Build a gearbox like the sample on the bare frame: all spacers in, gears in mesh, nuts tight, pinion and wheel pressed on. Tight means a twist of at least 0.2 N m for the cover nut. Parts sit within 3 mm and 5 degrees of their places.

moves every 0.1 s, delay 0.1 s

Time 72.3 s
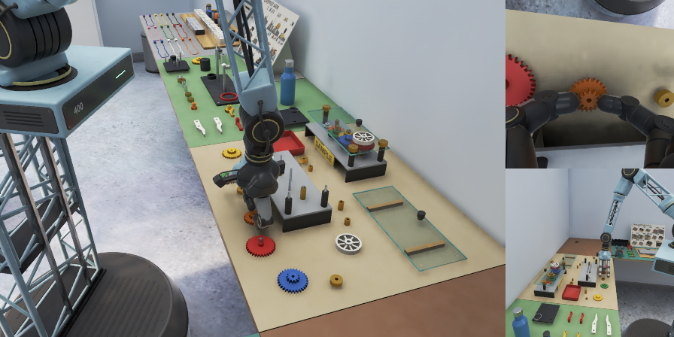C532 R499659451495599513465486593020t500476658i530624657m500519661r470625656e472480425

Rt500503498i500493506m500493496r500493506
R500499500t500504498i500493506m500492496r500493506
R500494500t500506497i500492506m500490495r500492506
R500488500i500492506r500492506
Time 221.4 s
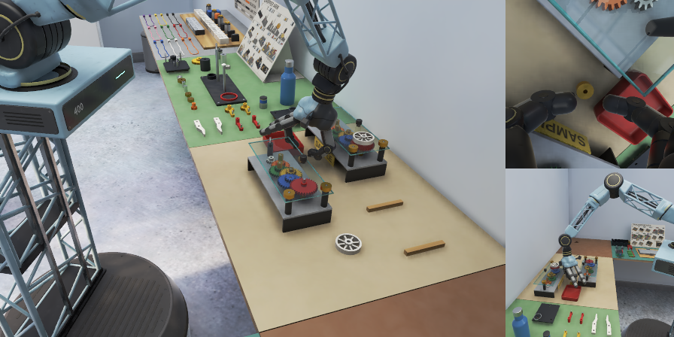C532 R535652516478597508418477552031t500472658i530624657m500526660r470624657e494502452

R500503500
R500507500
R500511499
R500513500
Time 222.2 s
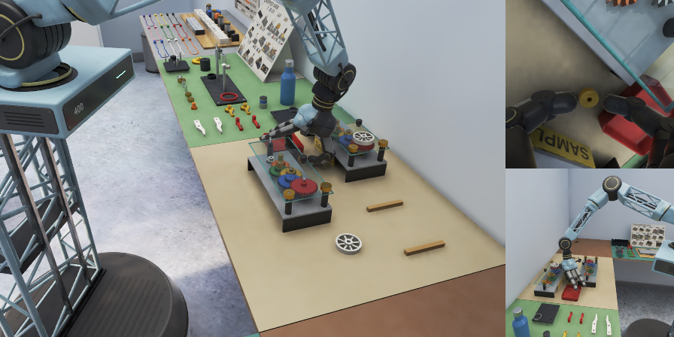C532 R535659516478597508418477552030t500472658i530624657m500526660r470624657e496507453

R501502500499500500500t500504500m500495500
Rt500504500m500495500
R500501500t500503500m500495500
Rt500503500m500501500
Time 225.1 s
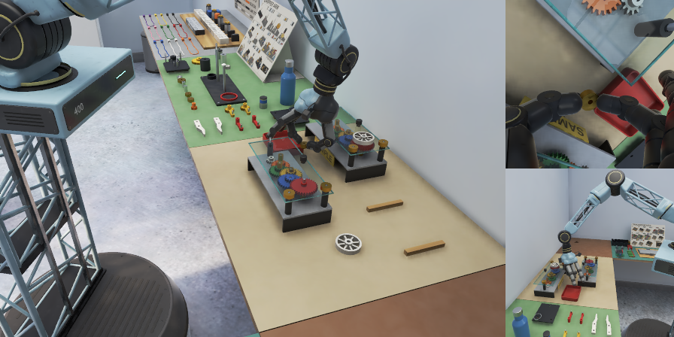C532 R535645516478597508418477552016t500479657i530595676m500518661r470594676e491497451

R494468497502501502500
R488463494503501504500
R478463491504501505500
R470467488506501506500
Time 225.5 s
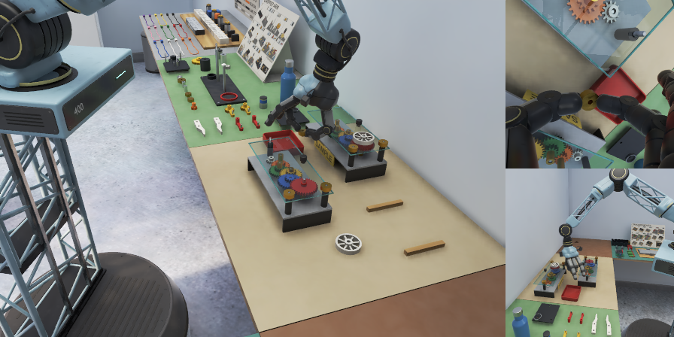C532 R532632515475596511419473552016t500479657i530594676m500518661r470595676e485488445

R463476484506502507500
R458487482506502507500
R461499485505501506500
R471508488503501505500
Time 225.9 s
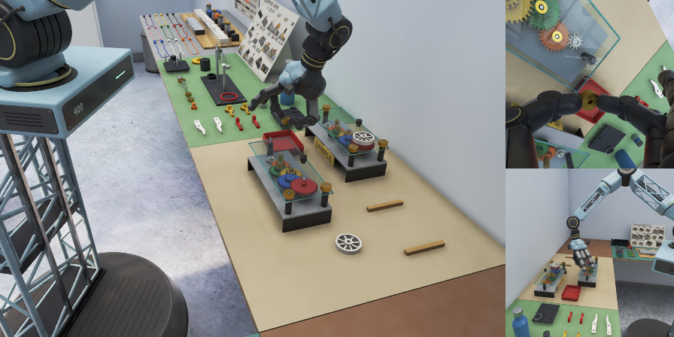C532 R516624509468593519423463551016t500479657i530594676m500518661r470595676e477482433

R484510493502501504500
R494506498501500502500
hold
R499500500
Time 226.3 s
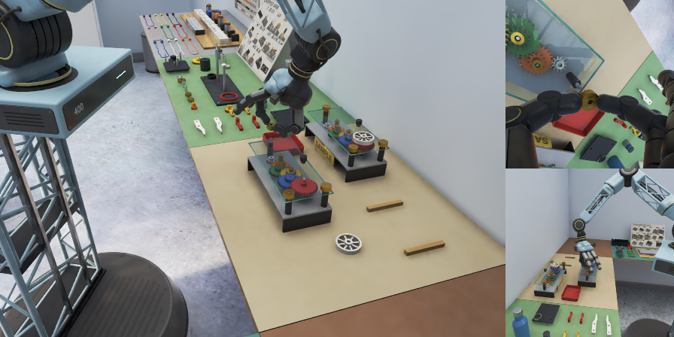C532 R510627506465591521424459551016t500479657i530594676m500518661r470595676e477484430

hold
hold
hold
R500505500
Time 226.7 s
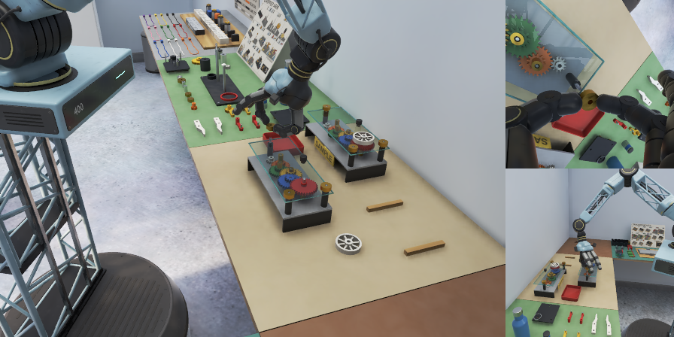C532 R510627506464591521424459551016t500479657i530594676m500518661r470595676e477484430

R500511500500500499500
R500514500
R499511500
R500508500t500504499m500488492
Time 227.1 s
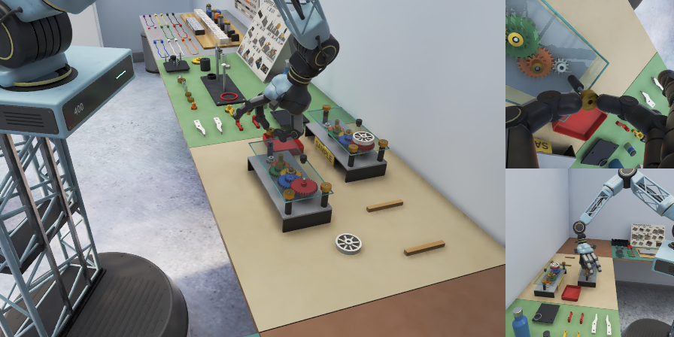C532 R510631506465591521424459551016t500479657i530594676m500518661r470595676e479487431

R500507500
R500506500
R499505500
R500504500
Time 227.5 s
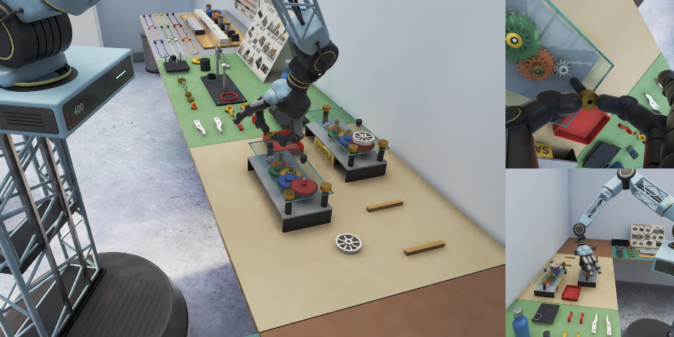C532 R510634506465591521424459551016t500479658i530594676m500518660r470595676e481488431

R500504500
hold
hold
hold
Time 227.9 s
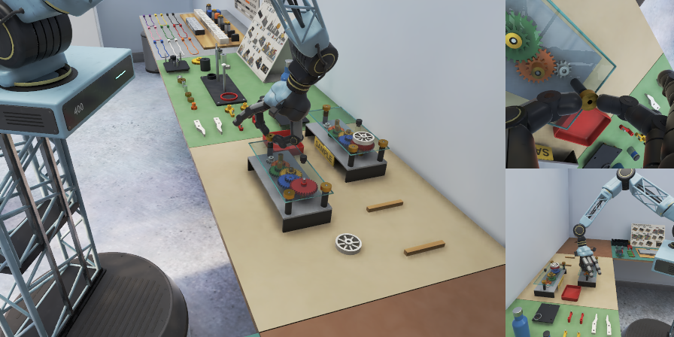C532 R510635506465591521424460551016t500479658i530594676m500518660r470595676e481489431

Rt500503499m500491494
R500499500t500501500m500497498
R500498500t500499500m500501500
R500498500499500499500
R499500500496500494500t500499500m500501500
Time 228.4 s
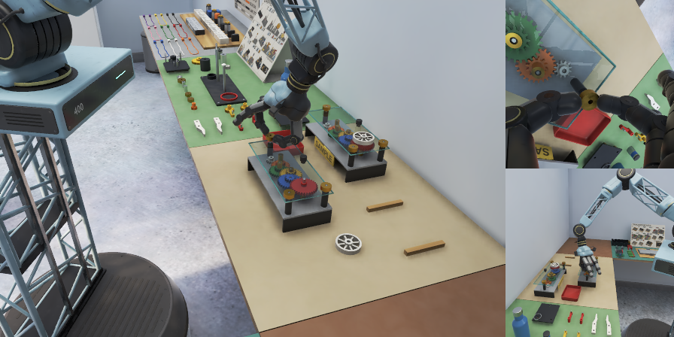C532 R510635506466592520424460551019t500478658i530594676m500519661r470595676e481488431

R499503501493500489500t500498500m500501500
R499504502492500486500t500497500m500503500
R499504502491501485500t500494500i500510495m500506500r500510495
R500505501491501485500i500517491m500506500r500517491
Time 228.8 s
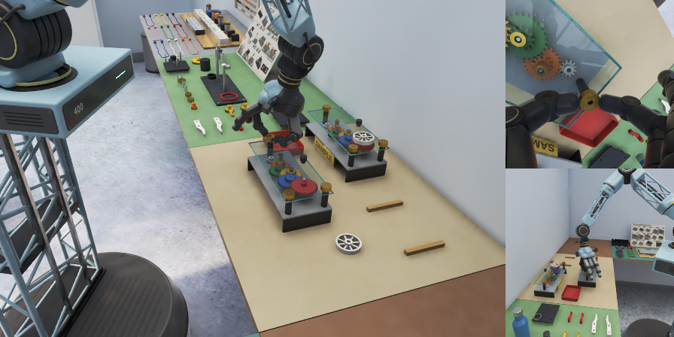C532 R510636506482598511419479555025t500475658i530596675m500523661r470596675e477477444

R501504502492500486500t500497500i500517491m500505499r500517491e490475546
R507502502495500490500i500516489m500502499r500516490e496488528
R514500501i500514489r500514490e501499511
R522500502499500499500i500511491m500499500r500510492e506508501
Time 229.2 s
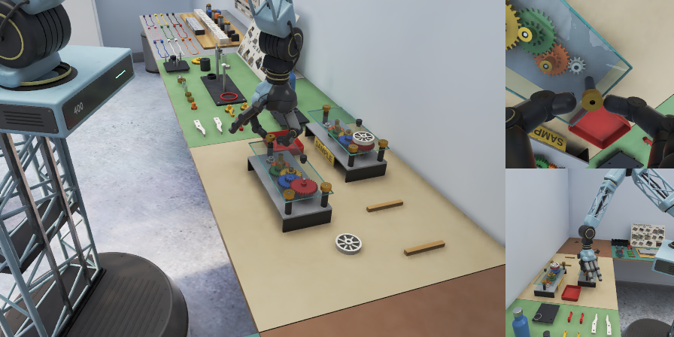C532 R513638507496600504418494556034t500472658i530617663m500529660r470618663e475472456

R521500506r500506495e508509501
R495500517i500504497m500494499r500503497
R467500524
R468499511m500499500
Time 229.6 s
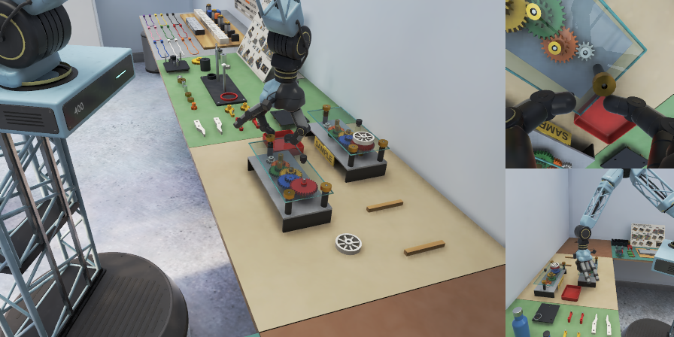C532 R512638513495600503417494556031t500472658i530625657m500525660r470622659e476472460

R489499489r500504497
R497501475
R489501475t500502499r500503497
R479499485
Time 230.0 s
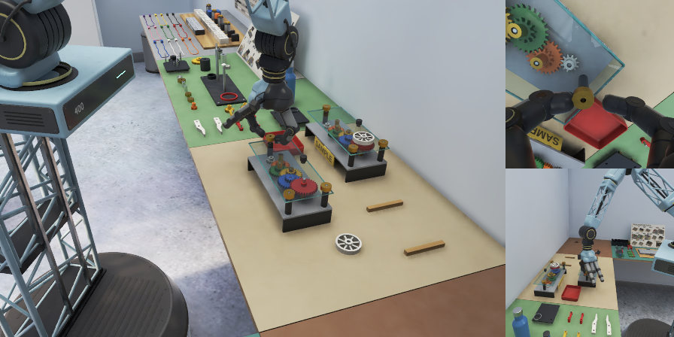C532 R508638507496600503417495556033t500469659i530625657m500525660r470625657e474469458

R480500490
R505500482t500505498
R532500475
R531500488t500501500
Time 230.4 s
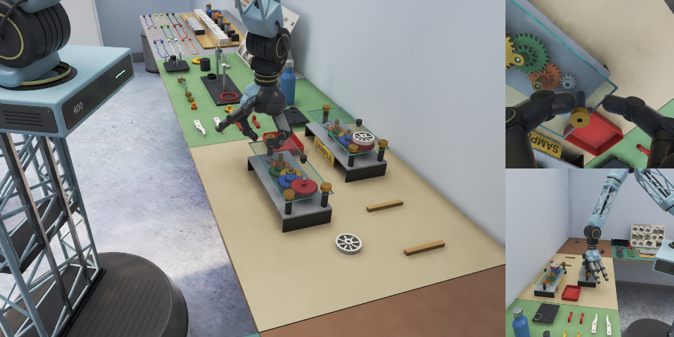C532 R509638500496600503417495556029t500473657i530625657m500525660r470625657e473469453

R511501511
R502499526t500499501
R511499526m500501500
R522500516t500499500m500496498
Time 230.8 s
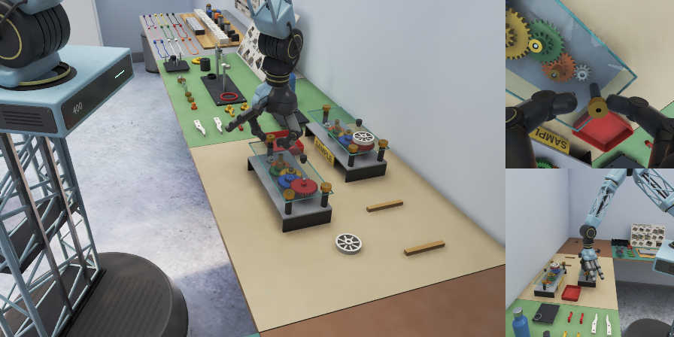C532 R513638506496600503417495556035t500473658i530625657m500531662r470625657e475472455

R521500510m500494498
R494499517m500493498
R467500525m500495498
R469499512m500499500
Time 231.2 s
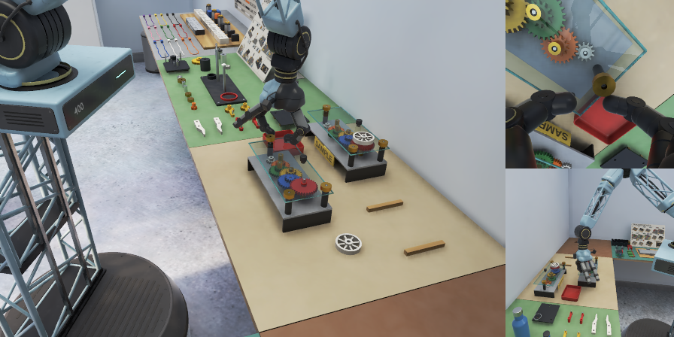C532 R512638513495600503417494556029t500472658i530625657m500525660r470625657e476472460

R489500489m500501500
R498500474
R489500475
R479499485t500502499
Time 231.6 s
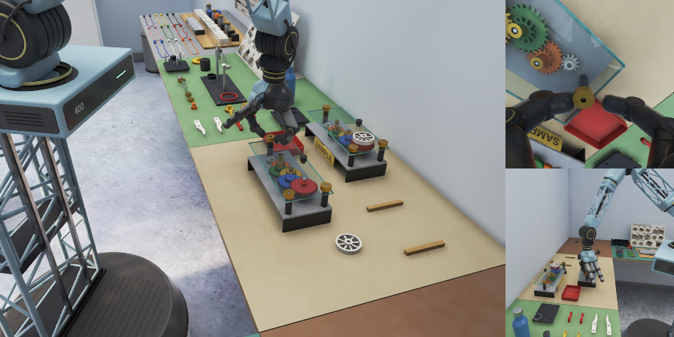C532 R508638507496600503417495556033t500470659i530625657m500525660r470625657e474469458

R480500490t500503499
R505500482t500504499
R532500476t500504499
R531501488t500501500
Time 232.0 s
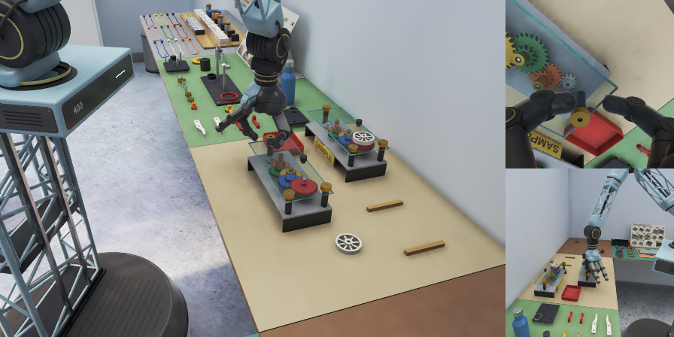C532 R509637500496600503417495556030t500472658i530625657m500526660r470625657e473469453

R511501511
R502499525
R511499526m500500501
R522500516
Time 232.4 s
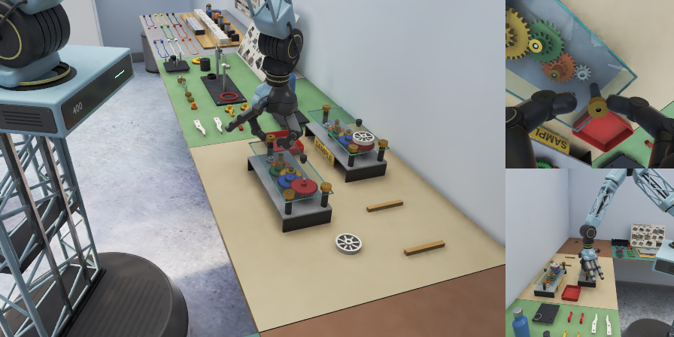C532 R513638506496600503417495556035t500473658i530625657m500531661r470625657e475472455

R524500508m500494499
R517499503m500492498
Rm500494498
Rm500499499
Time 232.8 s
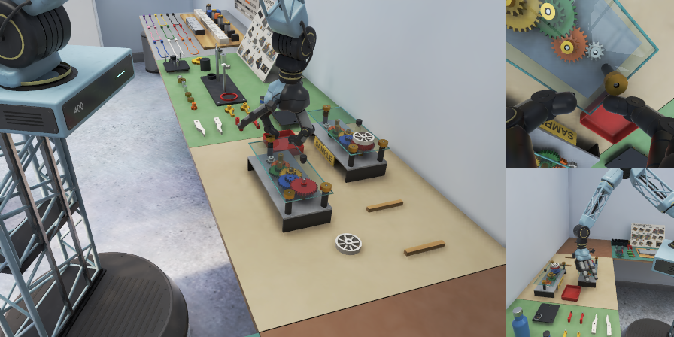C532 R520638508495600503417494556029t500472658i530625657m500524660r470625657e478475455

Rm500501500
Rm500502500
R488500507
R466500522
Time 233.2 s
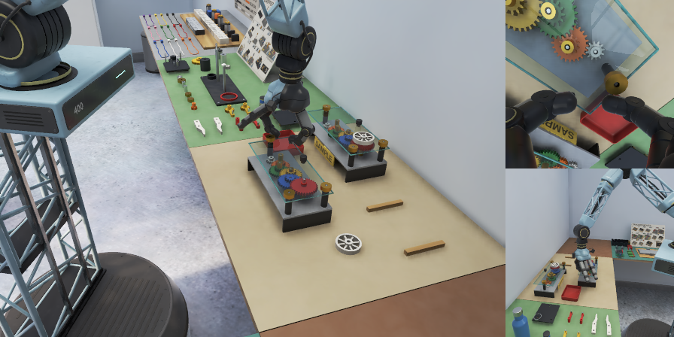C532 R519638509495600503418494556029t500472658i530625657m500525660r470625657e478474456

R461500520
R479500499
R496500479
R494501473
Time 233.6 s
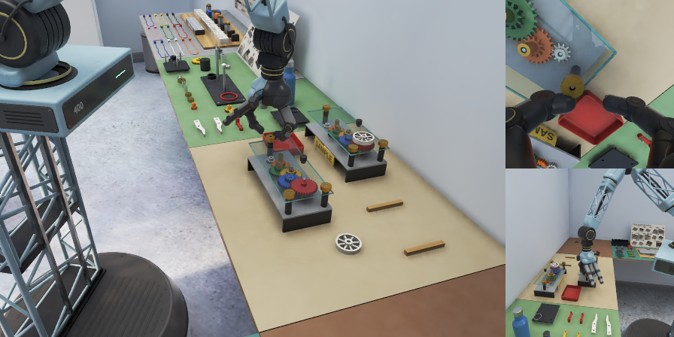C532 R510638511496600503417495556032t500470659i530625657m500526660r470625657e475470460

R483500480
R476500489
R491500487t500504498
R522500477t500505498
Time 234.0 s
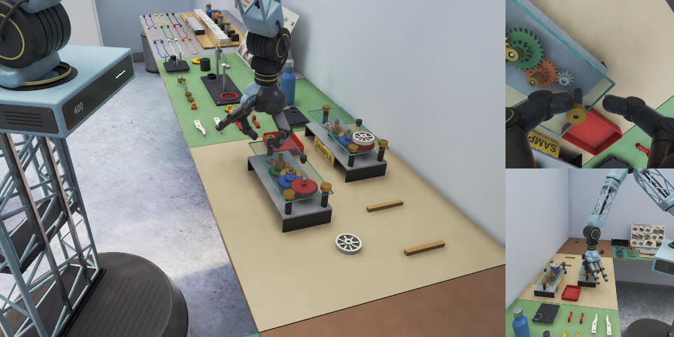C532 R503638504496600503417495556032t500471658i530625657m500526660r470625657e472468457

R536500480t500503499
R521501499t500501500
R504500520t500499500
R505499527
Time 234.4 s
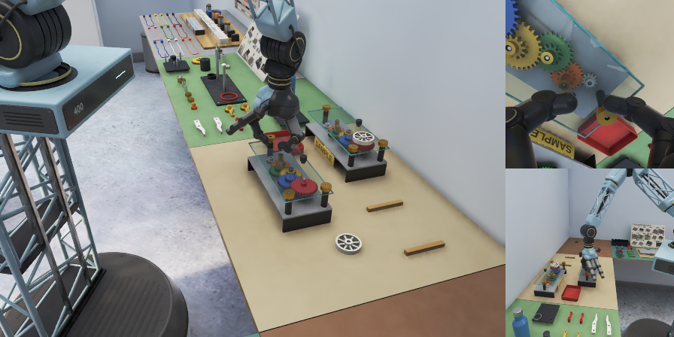C532 R511638502495600503417494556032t500473658i530625657m500529661r470625657e475471453

R517499521t500499500
R525500511m500495499
R509500512m500494498
R478500523m500494498
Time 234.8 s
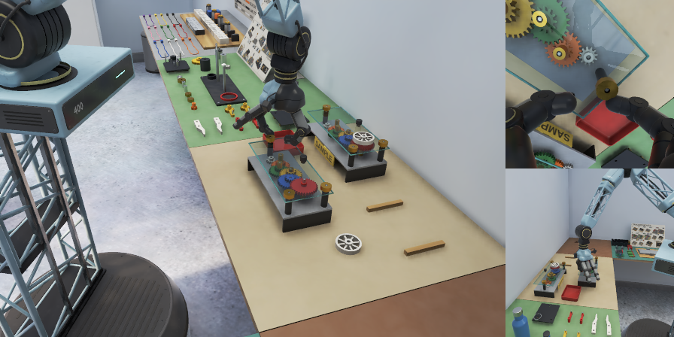C532 R518638509495600503417494556032t500472657i530625657m500527660r470625657e477474456

R465499521m500498499
R479499499m500500501
R495500479
R494501474m500501501
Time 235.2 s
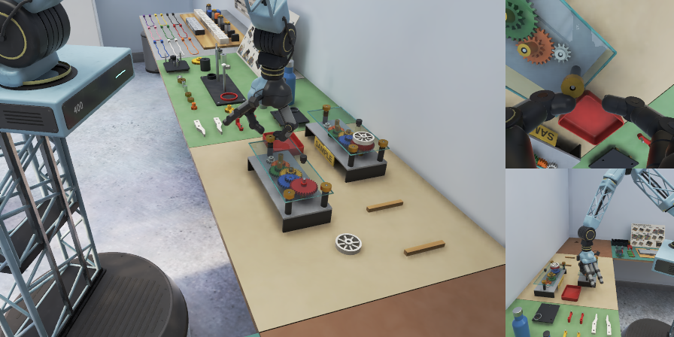C532 R510638511496600503417495556032t500470658i530625657m500525660r470625657e475470460

R483500481m500501500
R476500489t500503500
R490500486t500505499
R522500477
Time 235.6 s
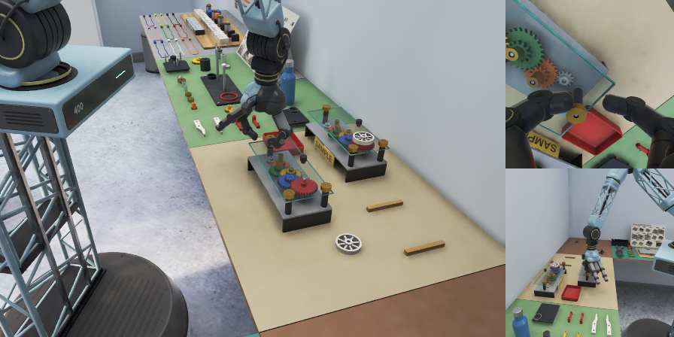C532 R503638504496600503417495556032t500471658i530625657m500526660r470625657e472468457

R536500480
R521501500t500500499
R504500520t500499500
R505499527
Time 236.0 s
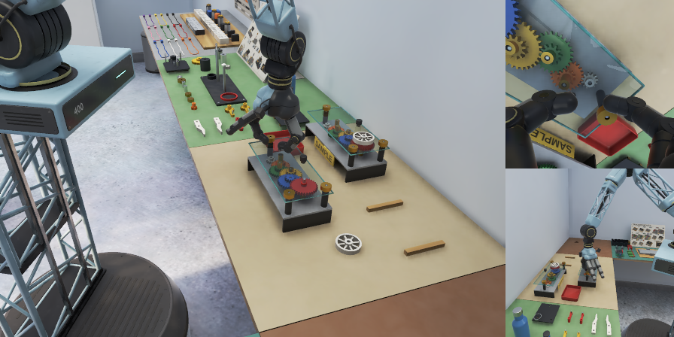C532 R511638502495600503417494556033t500473658i530625657m500529661r470625657e475471453

R517499520m500496499
R524500511m500494498
R509500512m500493497
R478500523m500493497
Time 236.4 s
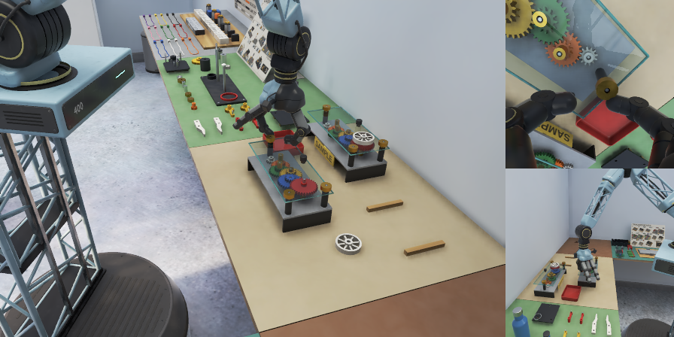C532 R518638509495600503417494556031t500472658i530625657m500526660r470625657e477474456

R465499521m500498499
R479499500m500501501
R495500479
R494501473
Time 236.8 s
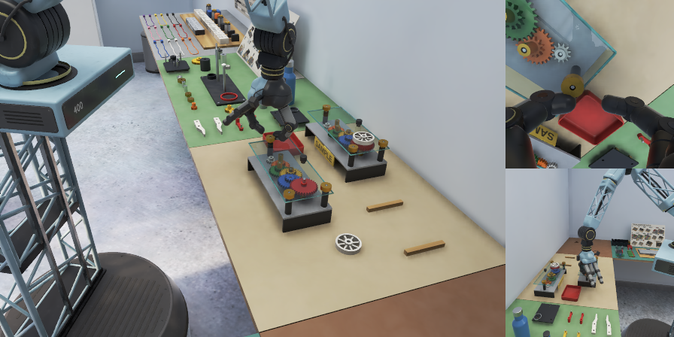C532 R510638511496600503417495556031t500470659i530625657m500525660r470625657e475470460

R483500480t500502499
R476500490t500503499
R491500487
R522500477t500505499
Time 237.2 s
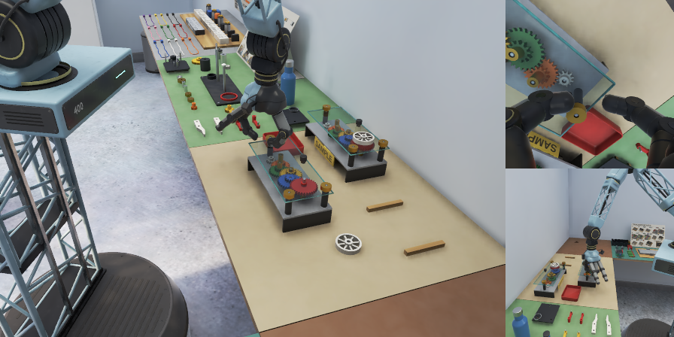C532 R504638504496600503417495556031t500471658i530625657m500525660r470625657e472468457

R535500480t500503499
R520501500t500501500
R504500520t500499500
R506499527
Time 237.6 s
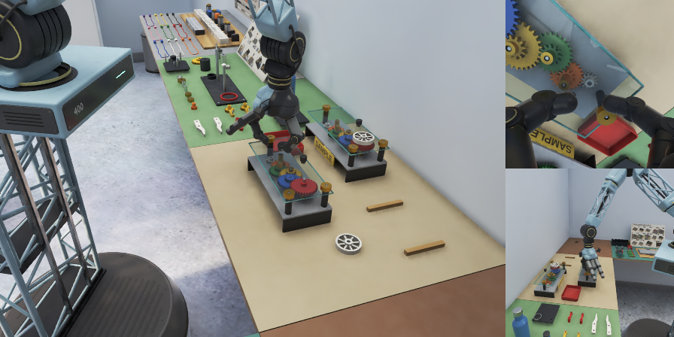C532 R511638502495600503417494556032t500473658i530625657m500529661r470625657e475471453

R517500521
R524500511m500494498
R521499504
R512500501m500494497
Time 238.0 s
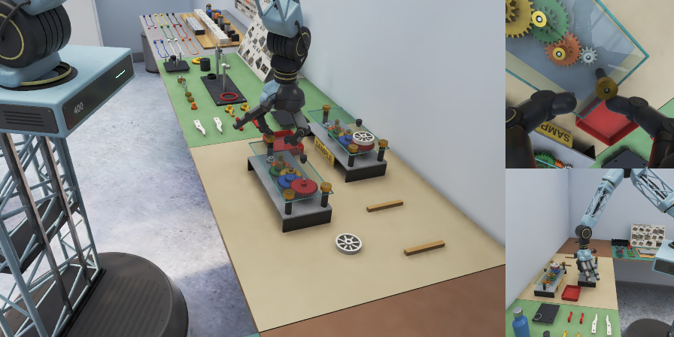C532 R519638508495600503417495556031t500472658i530625657m500527660r470625657e478474455

R503500501m500498499
Rm500501500
hold
R496500502m500501501
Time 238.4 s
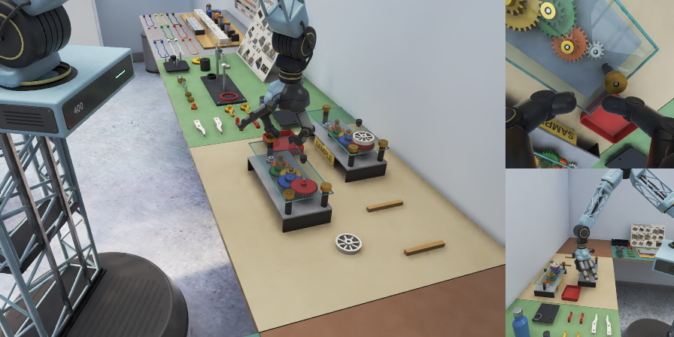C532 R520638508496600503417495556030t500472658i530625657m500525659r470625657e478475455

R477500515
R460500524
R469499511
R489499488
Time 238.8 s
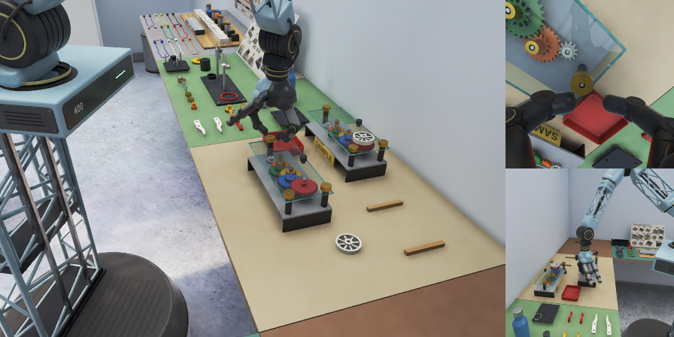C532 R509638515496600503417495556031t500472658i530625657m500526660r470625657e475471462

R497500474
R489500475
R479499485t500503499
R480500490
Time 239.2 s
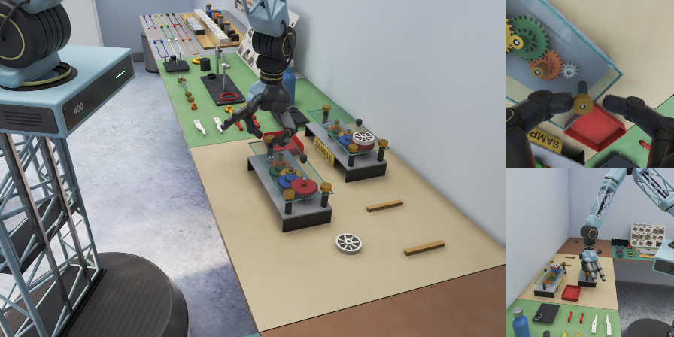C532 R506638506496600503417495556034t500469659i530625657m500526660r470625657e473469457

R505501482t500505498
R533500476
R532500488t500501500
R511500511
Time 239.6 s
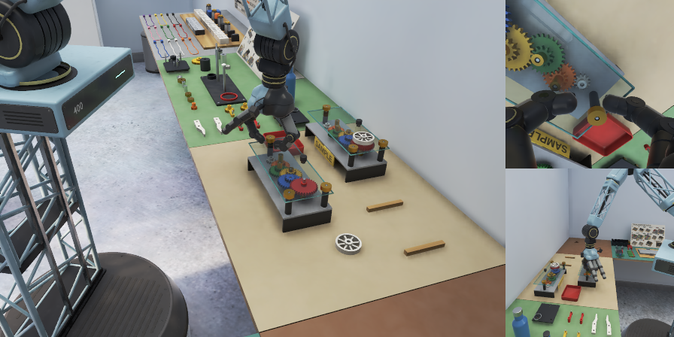C532 R512638499495600504418494556030t500473657i530625657m500526660r470625657e474471451

R502499525
R511499526t500499500
R522500515
R521500510m500494498
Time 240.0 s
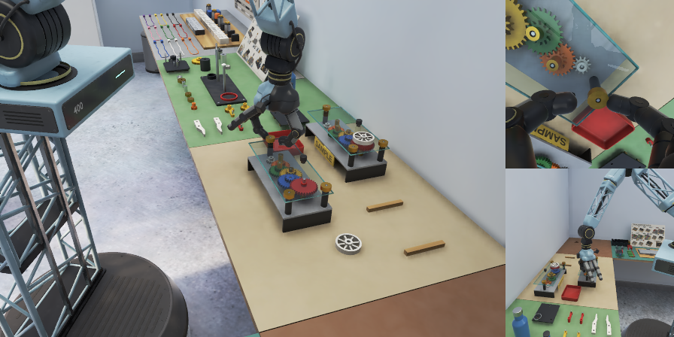C532 R515638508496600503417495556035t500472658i530625657m500530662r470625657e476473456

R495500517m500493497
R467500525
R469499511m500499500
R488499488m500502501
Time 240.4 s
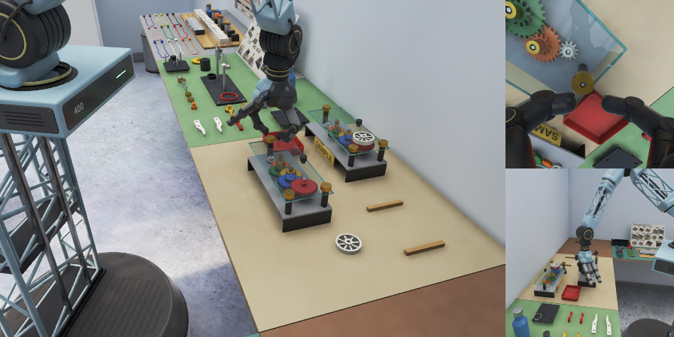C532 R509638515496600503417495556029t500472658i530625657m500524659r470625657e475471462

R498500474
R489501475
R479500486t500503499
R480500490
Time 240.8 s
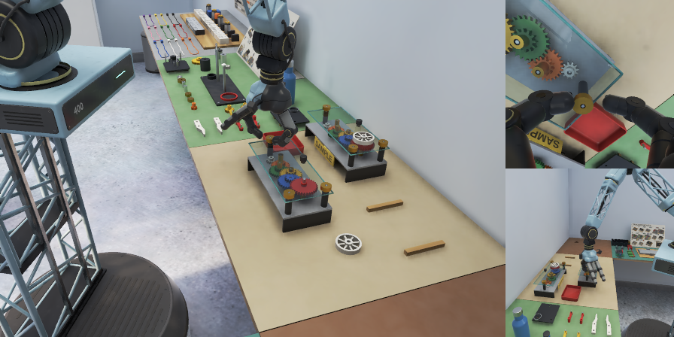C532 R506638506496600503417495556033t500469659i530625657m500526660r470625657e473469457

R505500482t500504499
R532500475t500504499
R531501488t500501500
R511501511
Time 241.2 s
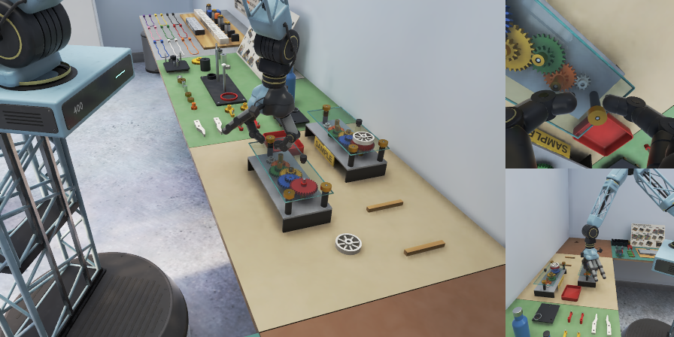C532 R513638499495600504418494556030t500473658i530625657m500526660r470625657e474471451

R502499525t500499500
R511498527
R522500517m500496499
R522500509m500493498
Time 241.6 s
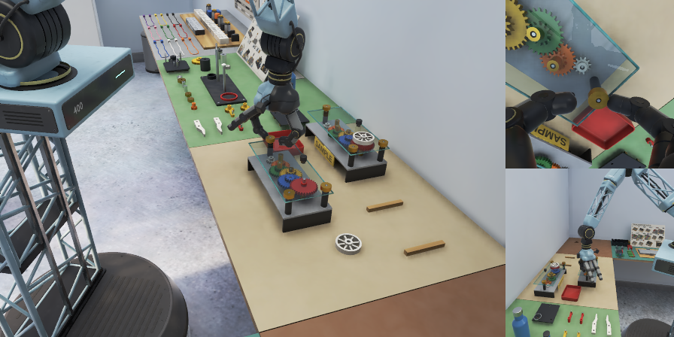C532 R516638508496600503417495556035t500472658i530625657m500530662r470625657e476473456

R505500508m500493498
R485499510m500495498
R476499501m500500499
R481499489m500501500
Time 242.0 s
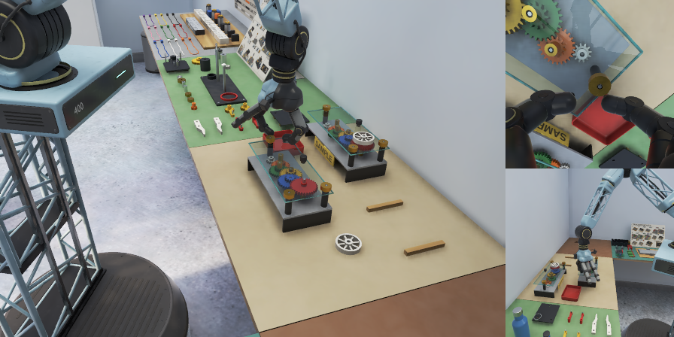C532 R513638510496600503417495556029t500472658i530625657m500524659r470625657e476472458

R490501486m500502501
hold
hold
hold
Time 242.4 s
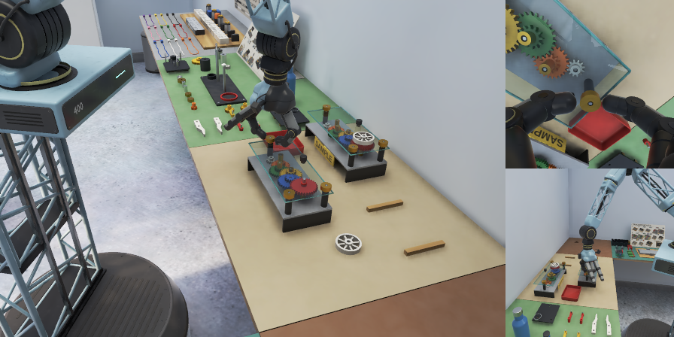C532 R510638507496600503417495556031t500472658i530625657m500526660r470625657e475471457

hold
R499500500501502501500t500504500m500496500
R499500501501504502500t500507500m500495500
R499500500501504501500t500505500m500495500
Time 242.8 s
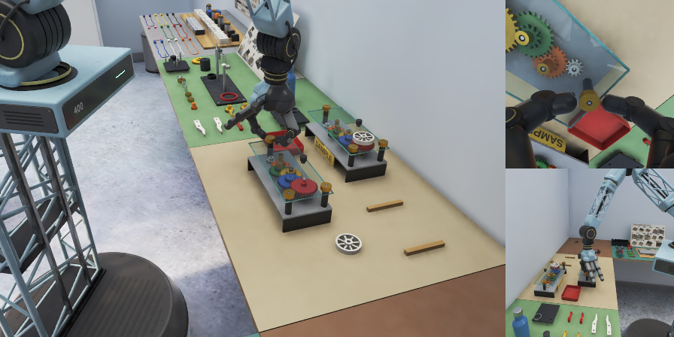C532 R510638507495600504419493558025t500474658i530625657m500523660r470625657e475471455

Rt500499500m500495500
Rt500501499i500499501m500495498r500499501
Rt500509495i500494505m500484491r500494505
Rt500517491i500493506m500475484r500493506
